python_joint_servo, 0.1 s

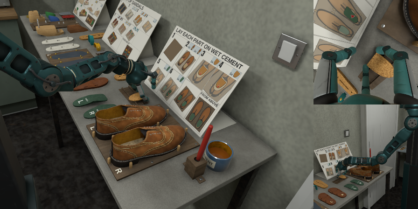R joints 61 31 56 -49 -30 -125, 316 -580 933, 4 -47 -88, -7 88 -47, 58, tips 0 -36 152, 33 19 153, -32 19 153. Torso joints 790. Base. Camera -487 -167 1521, 70 -41 -59, -45 -89 9
arm.servo_j([1.071, 0.541, 0.980, -0.863, -0.527, -2.186])
arm.gripper.move(0.058)
arm.move_thumb(0.000, -0.036, 0.152)
arm.move_index(0.033, 0.019, 0.153)
arm.move_middle(-0.032, 0.019, 0.153)
torso.move(0.790)
base.move(0.000, 0.000, 0.000)

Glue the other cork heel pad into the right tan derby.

arm.servo_j([1.072, 0.518, 1.117, -0.735, -0.607, -2.338])
arm.gripper.move(0.043)
arm.move_index(0.027, 0.015, 0.151)
arm.move_middle(-0.026, 0.015, 0.151)
